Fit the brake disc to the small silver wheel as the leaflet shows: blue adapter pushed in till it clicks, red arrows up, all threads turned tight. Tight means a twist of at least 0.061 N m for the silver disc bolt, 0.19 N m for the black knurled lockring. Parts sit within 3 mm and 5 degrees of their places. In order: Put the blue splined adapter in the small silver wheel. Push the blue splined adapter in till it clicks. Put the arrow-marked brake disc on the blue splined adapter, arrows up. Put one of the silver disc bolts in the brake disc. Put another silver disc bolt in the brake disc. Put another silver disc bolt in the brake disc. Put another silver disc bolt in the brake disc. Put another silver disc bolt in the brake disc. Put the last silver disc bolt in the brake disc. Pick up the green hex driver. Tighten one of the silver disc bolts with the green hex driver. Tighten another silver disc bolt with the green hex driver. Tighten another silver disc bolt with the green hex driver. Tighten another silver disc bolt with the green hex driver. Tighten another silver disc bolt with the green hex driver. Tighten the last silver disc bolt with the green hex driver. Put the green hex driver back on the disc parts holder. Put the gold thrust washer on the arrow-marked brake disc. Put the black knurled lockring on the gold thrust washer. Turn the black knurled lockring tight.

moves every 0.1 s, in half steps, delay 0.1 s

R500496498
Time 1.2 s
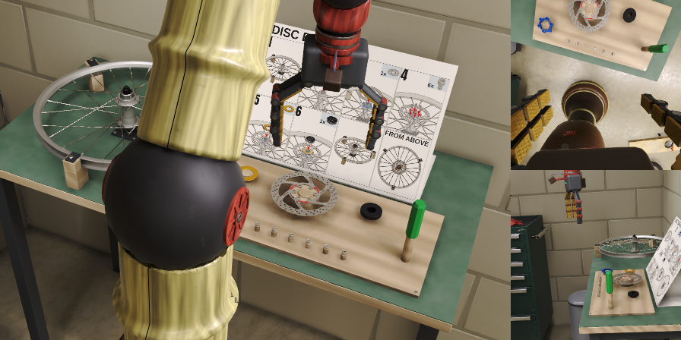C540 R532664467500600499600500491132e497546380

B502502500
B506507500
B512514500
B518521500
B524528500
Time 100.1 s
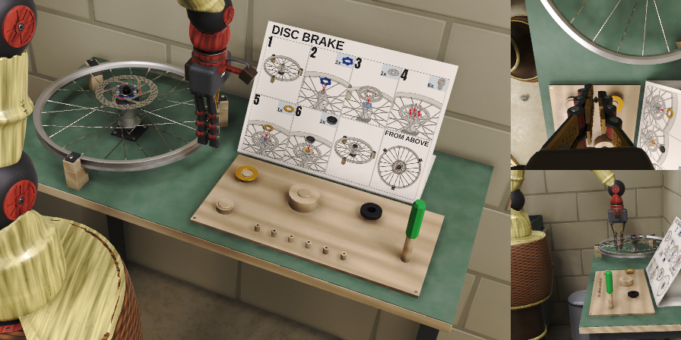C540 R481710535500600499530500595007e448564470

R392474583502426502500
R392474583502426502500
R392476583502426502500
R394476585502426502500
R396478584502428502500
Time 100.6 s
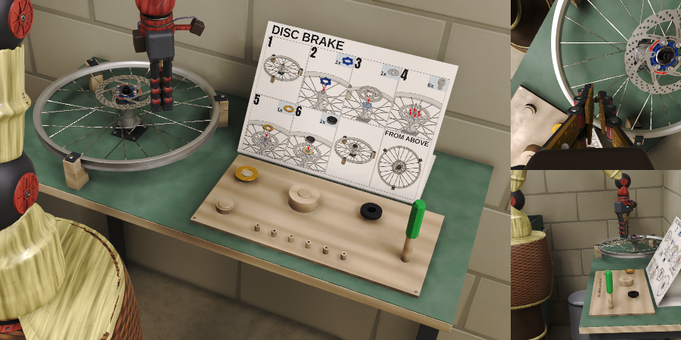C540 R452704558500600499460501592007e432565481

R406482573502434502500
R421490562502444500500
R449508541502462500500
R473524523502480502500
R492532509502492502500
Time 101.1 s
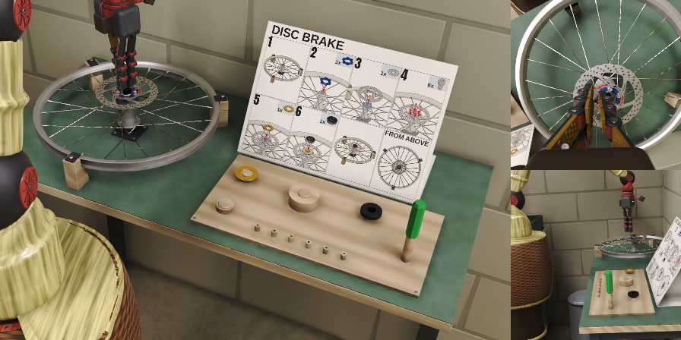C540 R434704571501600499427501568007e425569488

R500528502
R502516498
R501506496
hold
hold
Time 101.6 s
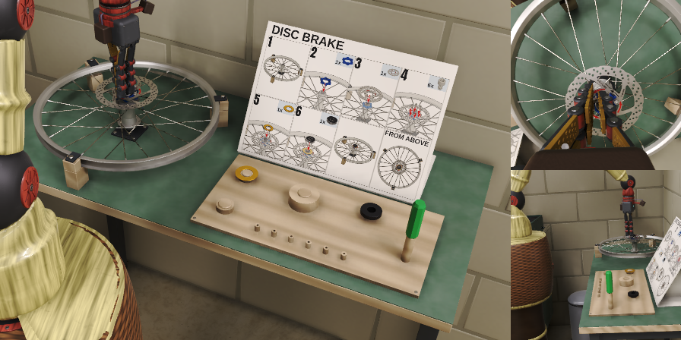C540 R434709572500600500425500566007e425572491

R502496498
hold
hold
R505498497
hold
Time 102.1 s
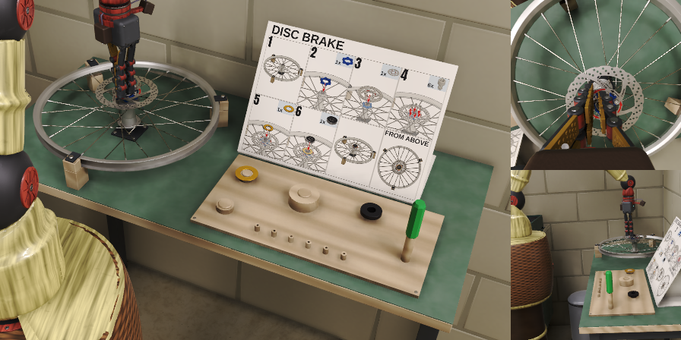C540 R434709572500600500425500567007e425572491

R505498497
hold
R502496498
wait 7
R501496496
hold
hold
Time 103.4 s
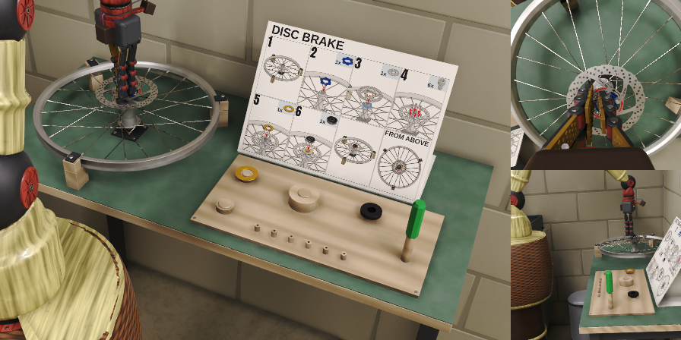C540 R434709572500600500425500567007e425572491

R500498498
R500498498
hold
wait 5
R500498498
R500500498
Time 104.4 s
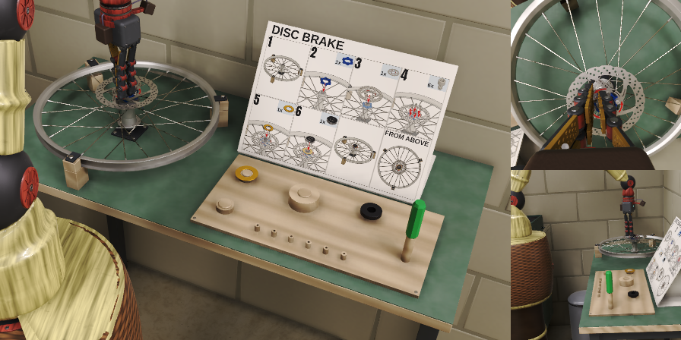C540 R434709572500600500425500567007e425572491

R500504498
R503506496
R503506496
hold
hold
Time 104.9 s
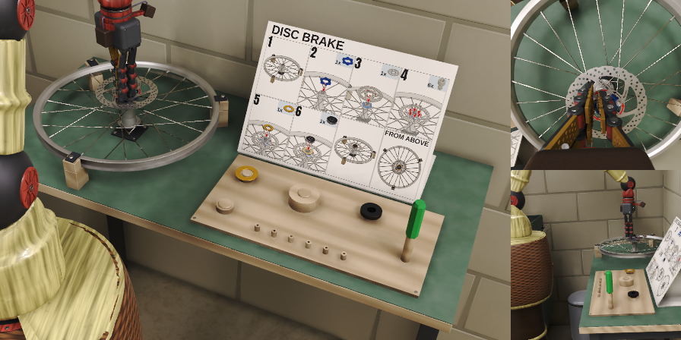C540 R434711572500600500425500567007e425573491

R500496498
hold
hold
R501496496500500500510
R501496496500500500505
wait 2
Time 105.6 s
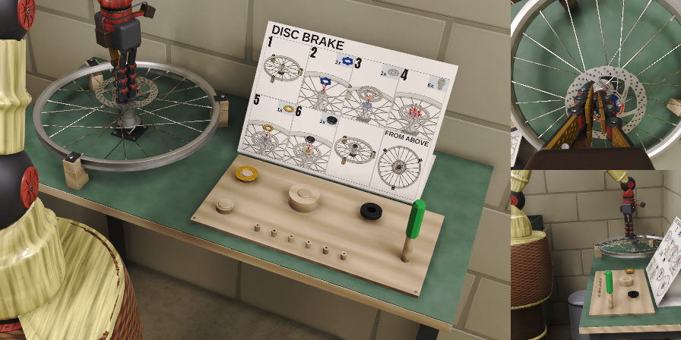C540 R434711572500600500425500567007e425573491

hold
hold
hold
hold
R502480498
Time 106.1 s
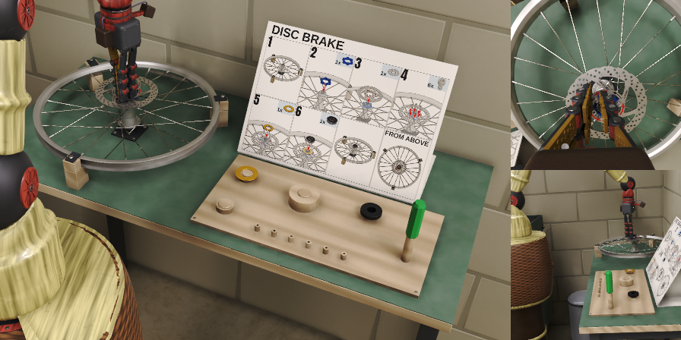C540 R434711572500600500425500567012e425573491

R507462495500502500533
R532450480500514500500
R561456457500528500500
R591468440500542500500
R606482429500550502500
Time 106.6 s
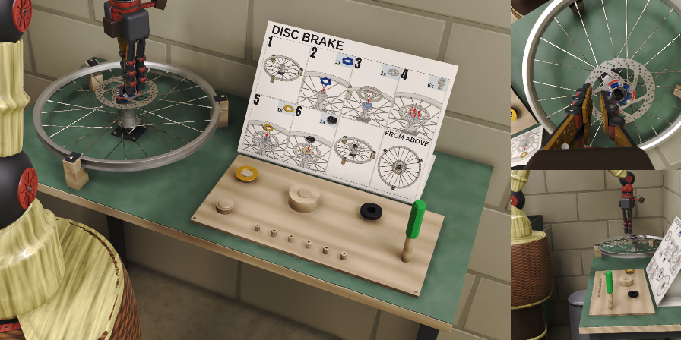C540 R442703567500600500435500576014e427568486

R613492424500554502500
R614492427498554500500
R614492427498554498500
R612492426498554498500
R613490424498554498500
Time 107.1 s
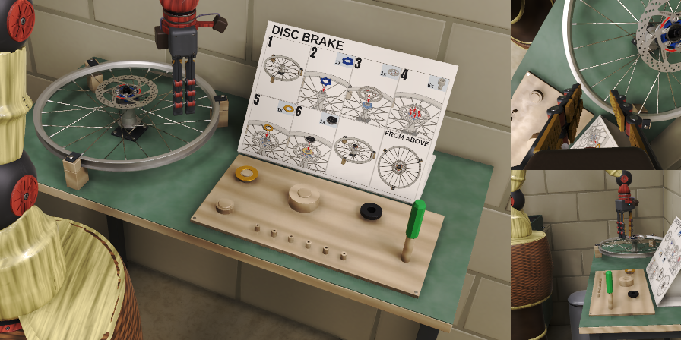C540 R471701549499600500476499597045e439563475

R613490424498554500500
R613492424498554498500
R612492426498554498500
R610492426498554498500
R612490426498554498500
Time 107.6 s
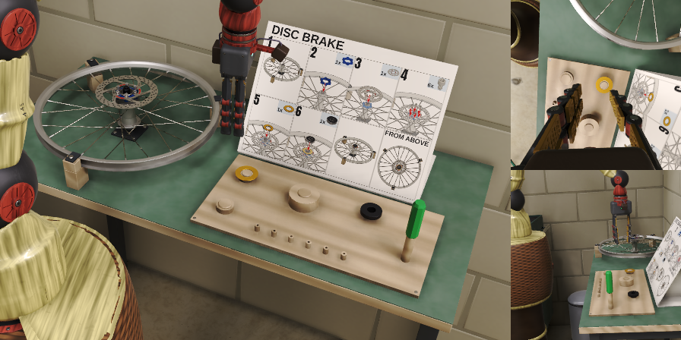C540 R499699530499600501524500597045e451561466

R613490424498554498500
R613490424498554498500
R611490424498554498500
R610490426498554498500
R610490426498554498500
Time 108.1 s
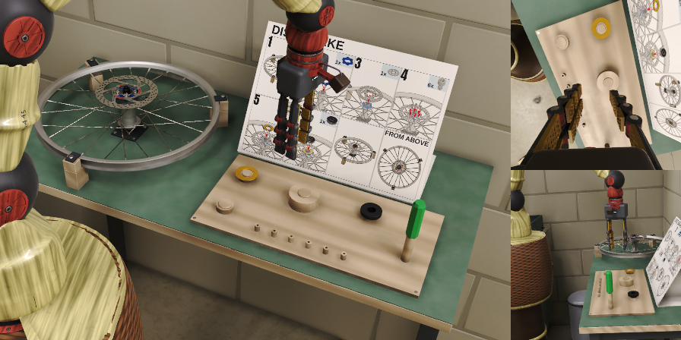C540 R531698510499600501569500572045e467563457

R610490426498554498500
R612490426498554498500
R612490426498554498500
R612492426498554498500
R610490428500554498500
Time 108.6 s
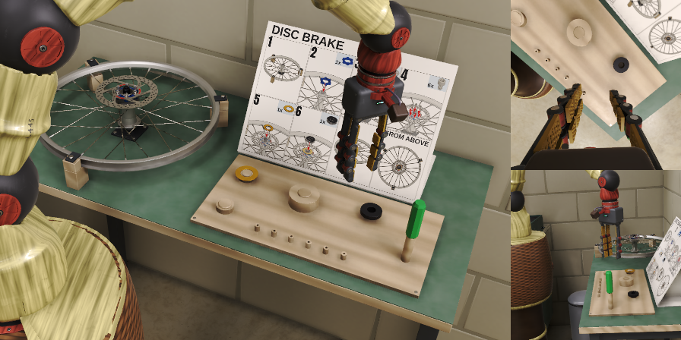C540 R557696493499600500593501536045e478568451

R601492432500550498500
R587492440498542498500
R562494455498530498500
R538496473498520498500
R517496487500510498500
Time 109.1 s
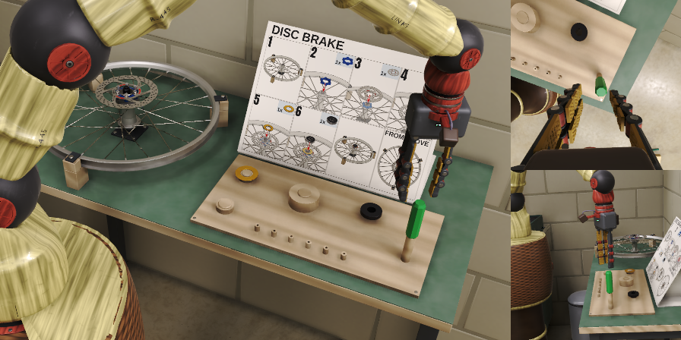C540 R579695479499600501600501501045e491575445

hold
hold
hold
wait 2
R496496499
R494496501
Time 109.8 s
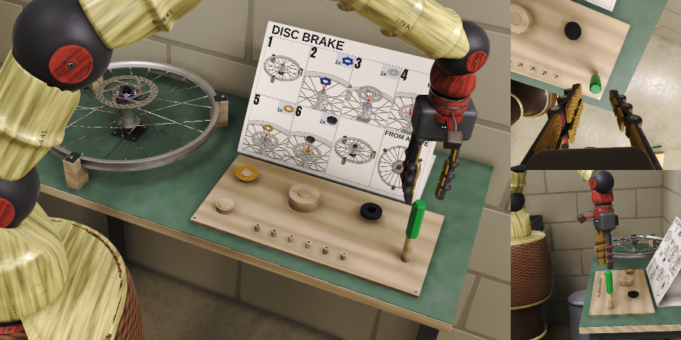C540 R581695478500600501600500498045e493576445

hold
hold
hold
R498508500
R500522502
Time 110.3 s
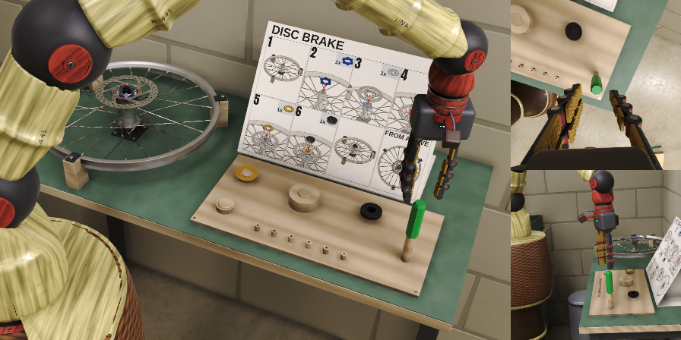C540 R580695478500600501600500498045e493576445

R498536502
R500542502
R498548500
R498552500
R498554498
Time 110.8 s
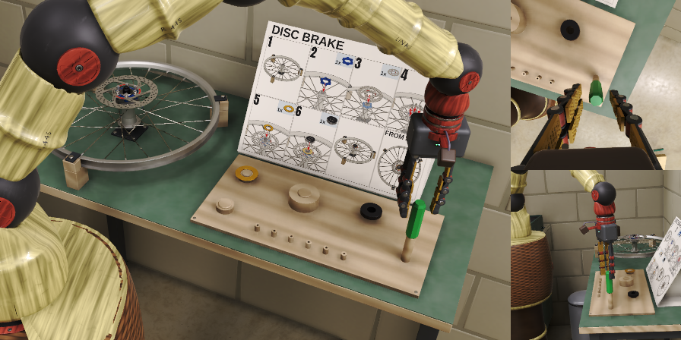C540 R580706479500600500600500498045e496581446

R496554497
R496542497
R498528498
R498512498
hold
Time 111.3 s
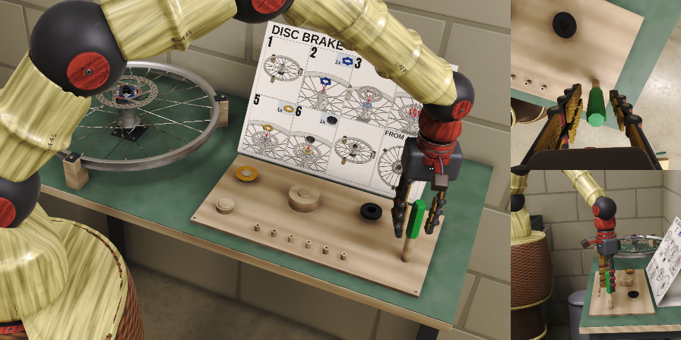C540 R580718479500600500600500498045e500587448

hold
R498496500500500500467
R498496500
hold
hold
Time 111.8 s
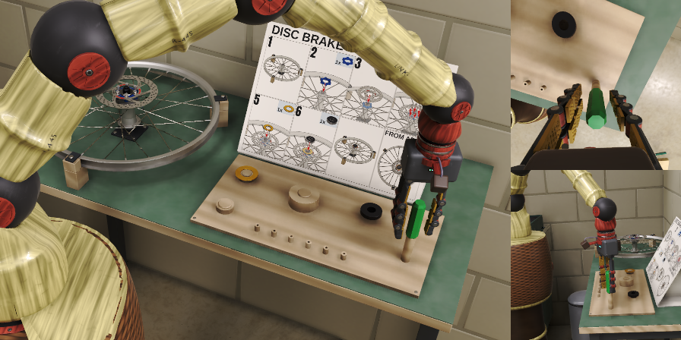C540 R580718479500600500600500498045e500588448

hold
hold
hold
hold
hold
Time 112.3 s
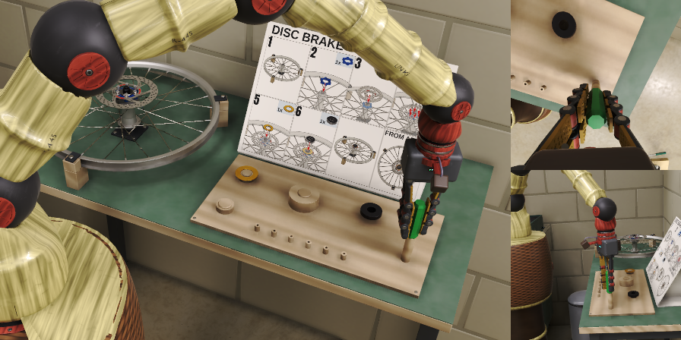C540 R580718479500600500600500498022e500587448

hold
hold
hold
R498482498
R498466498
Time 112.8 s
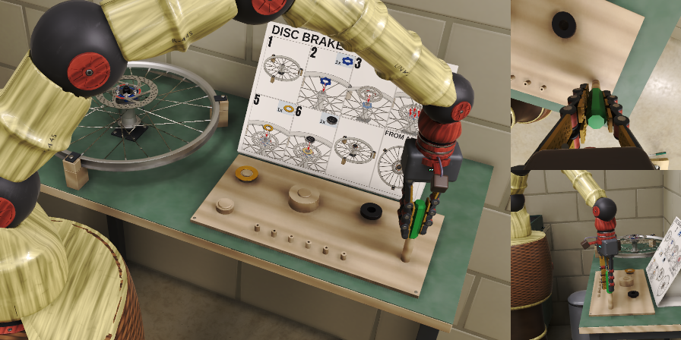C540 R580718479500600500600500498021e499587448

R498444498
R496434497
R496428497
R496432499
R496446499
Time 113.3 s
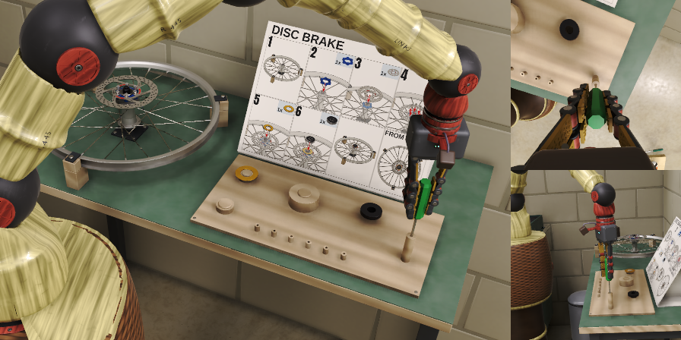C540 R580704479500600501600500498021e496581446

R498460498
R498478498
hold
hold
hold
hold
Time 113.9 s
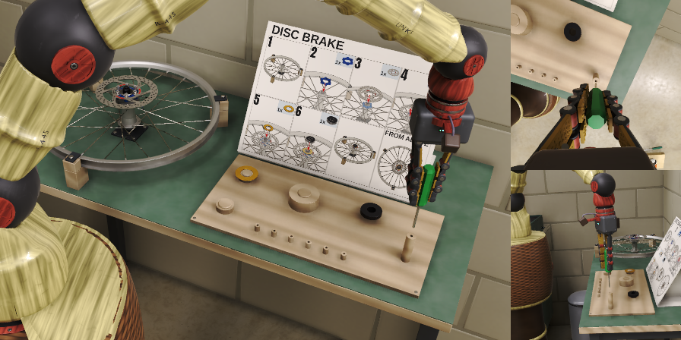C540 R580698479500600500600500498021e494578446

R475492513500488500500
R449490533500474500500
R418488553498458498500
R401486566500448498500
R392486571500442500500
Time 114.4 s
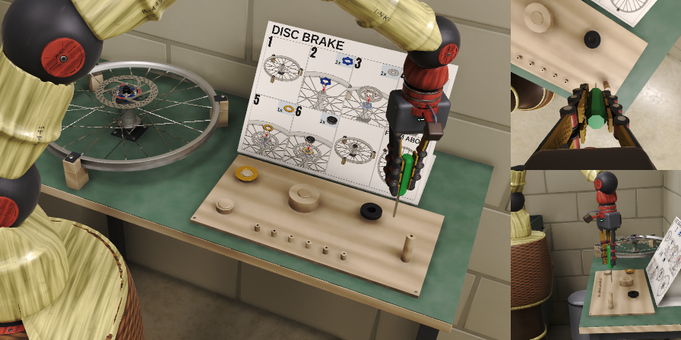C540 R569697487501600500598499519021e488573448

R394486573500440502500
R394488571500440502500
R394488573502440502500
R392486573502440502500
R392486573502440502500
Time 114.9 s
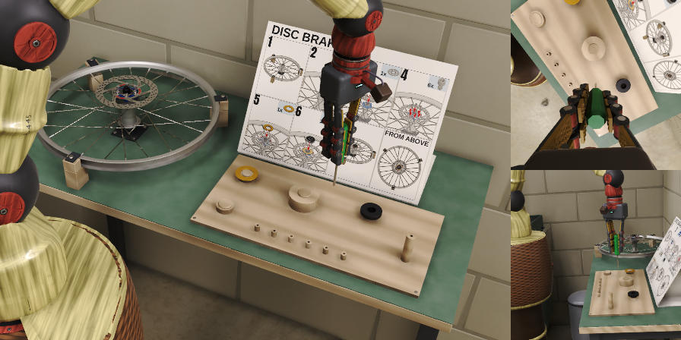C540 R542694505501600500575500566021e472565454

R392486573500440502500
R392486573500440502500
R392486573500440502500
R392486573502440502500
R392486573502442502500
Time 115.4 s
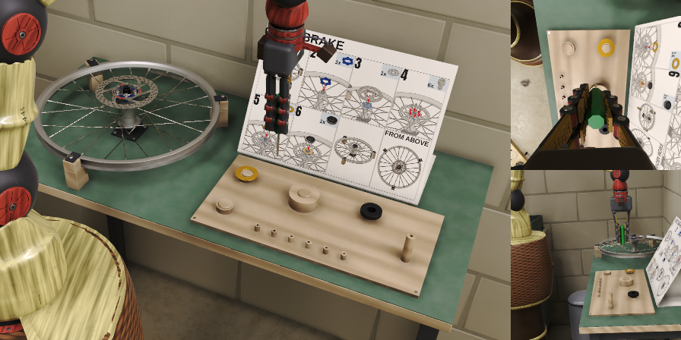C540 R515692524501600499532501595021e458561461

R392486573502442502500
R392486573502440502500
R392486573502440502500
R392486573502440502500
R392486573502440500500
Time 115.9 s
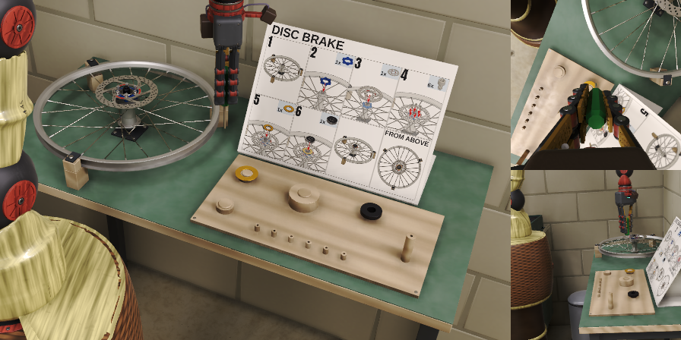C540 R488689543500600500480501598021e446559467

R392486575502440500500
R392484575500442502500
R392486573500442502500
R394488573502440502500
R394488573502440502500
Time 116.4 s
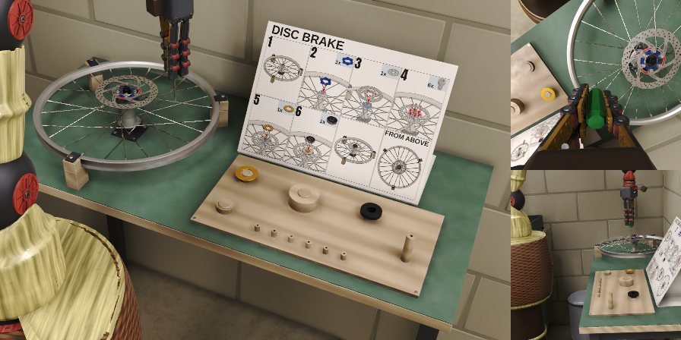C540 R461687561501600499433501575021e436561475

R398486572502442502500
R415498559502454502500
R441512541502466502500
R472524519502482502500
R493526507
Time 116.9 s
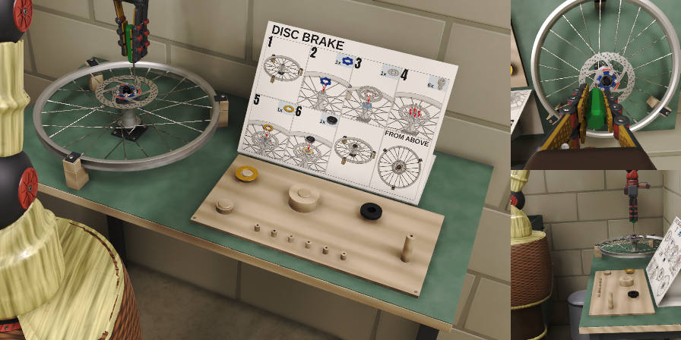C540 R439688577500600499409501541021e426566486

R502518498
hold
hold
hold
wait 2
R503498496
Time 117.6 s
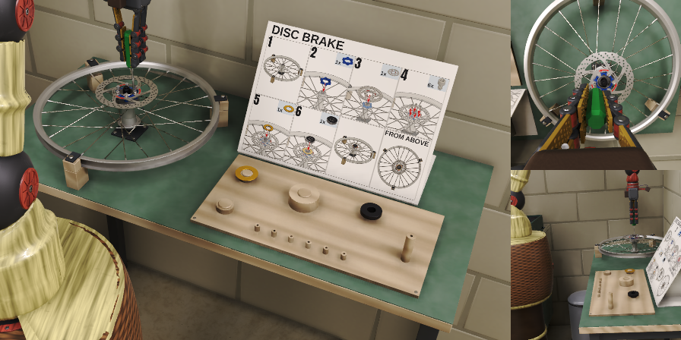C540 R439691577500600500409500541021e427567487

R505498495
hold
hold
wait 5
R500500498
R500502498
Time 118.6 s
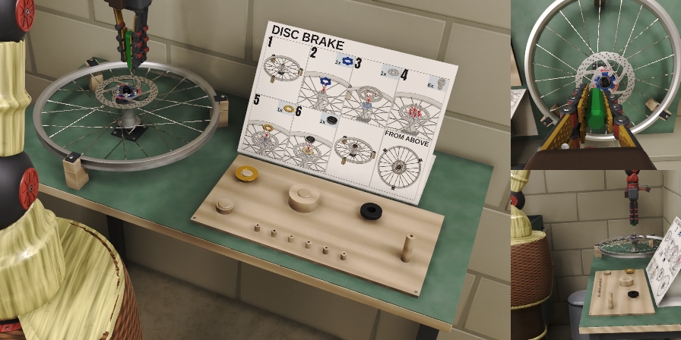C540 R440691576500600500409500541021e427567486

R500504498
R502502498
R503502496500508500500
R501502496500550500500
R500498498500594500500
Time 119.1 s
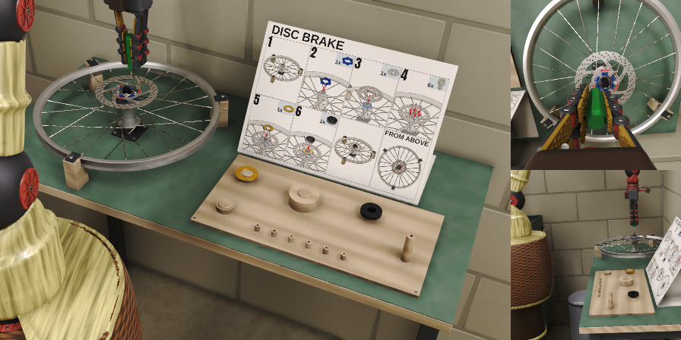C540 R440693576500600500411500545021e427568487

R500498498500620500500
R502498498500626500500
R503498496500628500500
R503498496500628500500
R503498496500628500500
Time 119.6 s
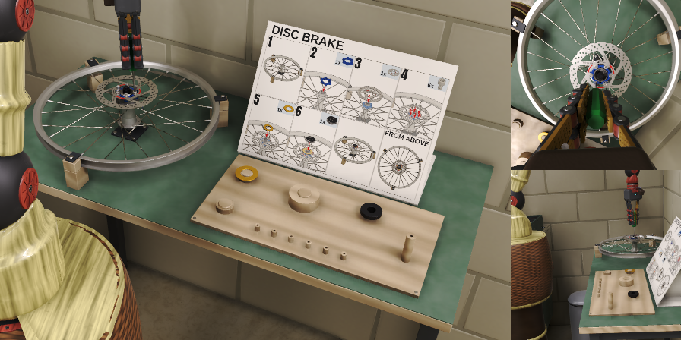C540 R440693577500600500496500600021e427567487

R501498496498628502500
R501498496498628502500
R501498496498628500500
R501498496500628500500
R501498496500628500500
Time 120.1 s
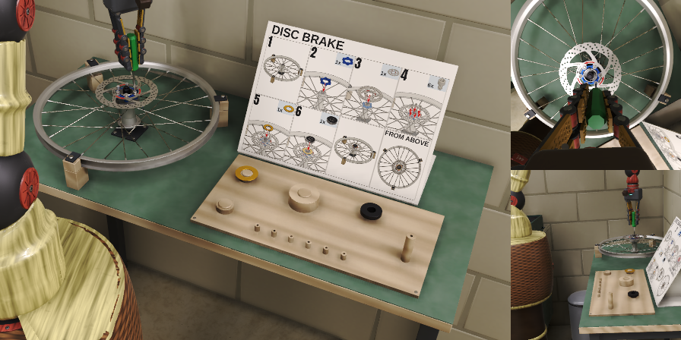C540 R440693577500600500593500537021e427567487

R503498496500626502500
R503498496500626502500
R501498496500628502500
R501498496498628500500
R500498498498628500500
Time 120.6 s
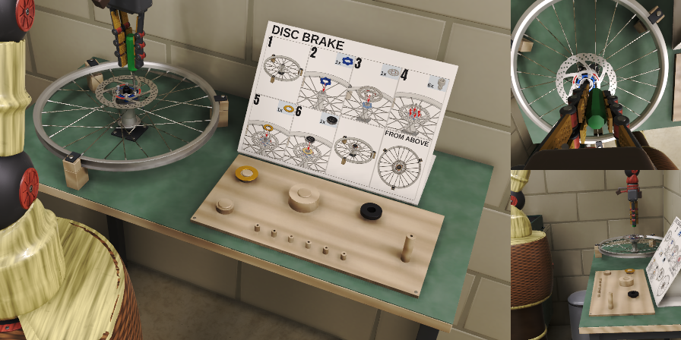C540 R440693576500600500581500441021e427567487

R501498496500628502500
R501498496500628500500
R501498496500626500500
R500498498500626500500
R501498496500628502500
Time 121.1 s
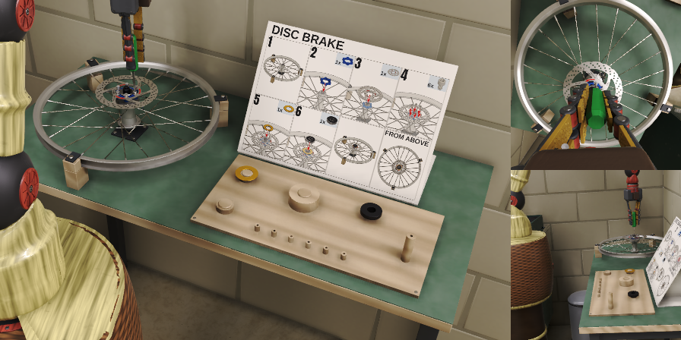C540 R440693576500600500472500404021e427568487

R501498496500628502500
R501498496500620500500
R500498498498578500500
R500498498498532500500
hold
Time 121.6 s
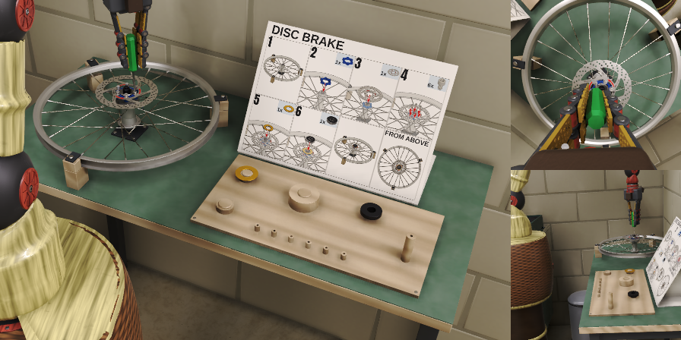C540 R440693577500600500412500453021e427568487

hold
R501492496
R501488496500492500500
R500486498500450500500
R500488498500404500500
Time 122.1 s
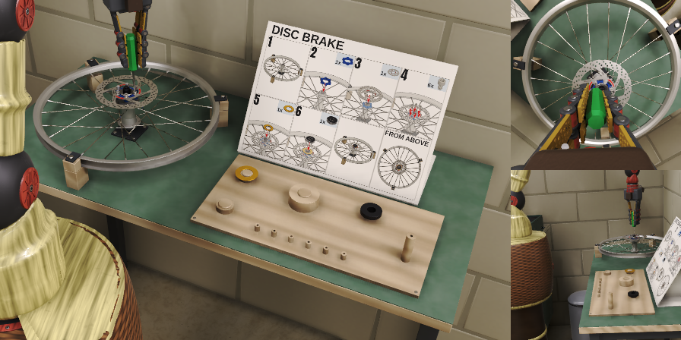C540 R440692576500600500414500449021e427567487

R500494498500378500500
R502498498500374500500
R502498498500374500500
R502496498500374500500
R501496496500372500500
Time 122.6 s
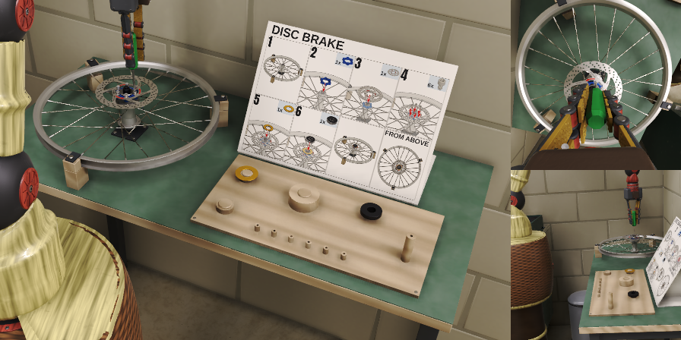C540 R440692576500600500502500400021e427567486

R501496496500372500500
R501496496500372500500
R502496498500372500500
R502498498500372500500
R502498498500374500500
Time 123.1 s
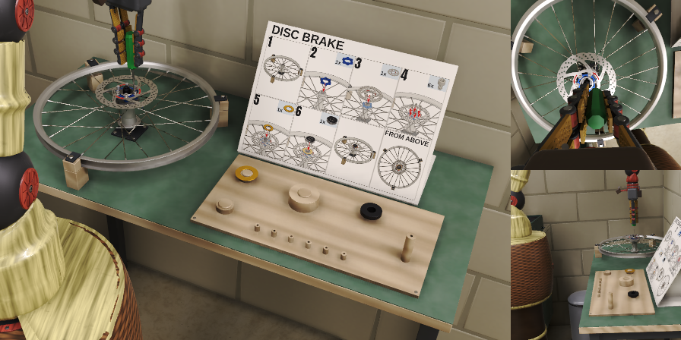C540 R440691576500600500591500459021e427567486

R501498496500374500500
R501496496500372500500
R501496496500372500500
R502496498502372500500
R502496498502372500500
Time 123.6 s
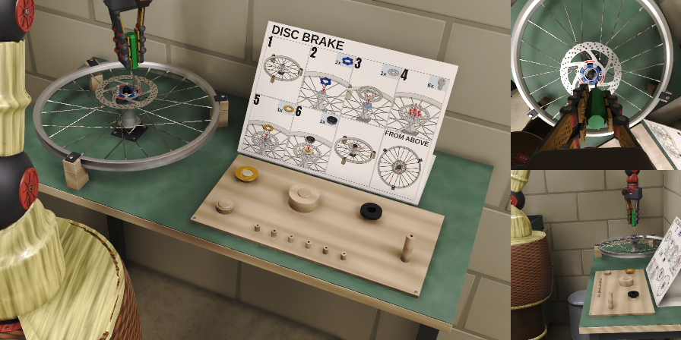C540 R440692576500600499577501564021e427567487

R502496498500372500500
R500496498500374498500
R500498498500374498500
R500498498502372500500
R500496498500372500500
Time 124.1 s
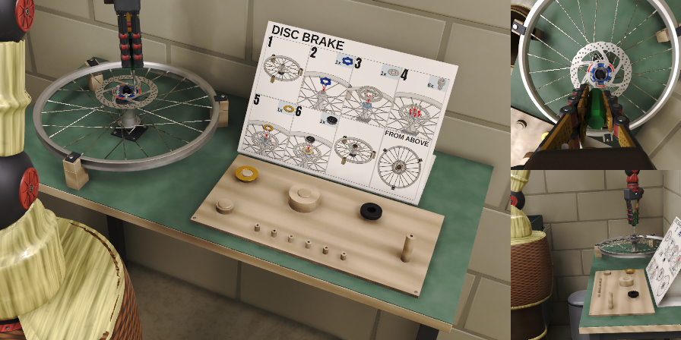C540 R440692576500600500477500597021e427567487

R500496498500372500500
R500496498500380500500
R500500498500422500500
R502502498
R501504496
